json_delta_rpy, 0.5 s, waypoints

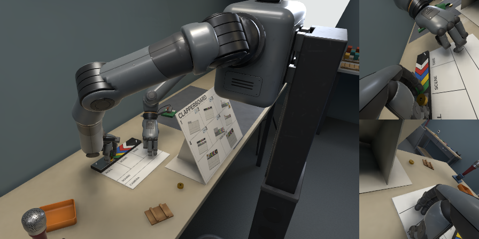R 427 -14 20, 0 0 -100, -50 87 0, 34, tips 17 22 123, 26 72 125, 6 72 124, -13 40 66. L 535 143 38, -1 1 -100, -42 91 1, 34, tips 17 -21 123, 26 -73 125, 6 -72 124, -13 -40 62. Base. Camera -114 779 711, 41 -77 -49, -87 -49 4

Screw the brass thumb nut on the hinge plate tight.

{"right": {"position": {"x": -0.7, "y": -1.4, "z": -5.9}, "rotation": {"roll": 0.3, "pitch": 0.2, "yaw": 0.0}, "grip": 0.36, "thumb": {"thumb_x": 0.0, "thumb_y": -1.0, "thumb_z": 1.0}, "index": {"index_x": -0.1, "index_y": 0.1, "index_z": 0.0}, "middle": {"middle_x": 0.0, "middle_y": 0.1, "middle_z": 0.0}, "ring": {"ring_x": -0.1, "ring_y": 0.0, "ring_z": 0.1}}, "left": {"position": {"x": 2.2, "y": 0.3, "z": -1.2}, "rotation": {"roll": 0.2, "pitch": -0.6, "yaw": 59.4}, "thumb": {"thumb_x": -0.4, "thumb_y": 0.2, "thumb_z": 0.0}, "index": {"index_x": -0.2, "index_y": 0.4, "index_z": 0.0}, "middle": {"middle_x": 0.0, "middle_y": -1.0, "middle_z": 0.0}, "ring": {"ring_x": 0.0, "ring_y": 0.0, "ring_z": 4.0}}}
